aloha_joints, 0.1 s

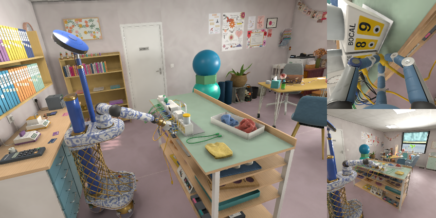R joints 71 76 63 94 -85 13 -157, 676 -210 906, 74 18 -65, -66 7 -75, 14, tips 0 -12 145, 15 8 146, -14 7 146. Torso joints 584. Base. Camera 294 -1567 1660, 19 91 -36, 97 -24 -8
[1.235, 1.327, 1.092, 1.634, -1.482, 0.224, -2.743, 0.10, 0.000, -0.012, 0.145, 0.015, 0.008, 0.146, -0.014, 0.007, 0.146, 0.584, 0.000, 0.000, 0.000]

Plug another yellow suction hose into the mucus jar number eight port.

[1.189, 1.253, 1.052, 1.693, -1.976, 0.285, -2.278, 0.00, 0.000, -0.013, 0.145, 0.005, 0.006, 0.142, -0.005, 0.006, 0.142, 0.584, 0.000, 0.000, 0.000]
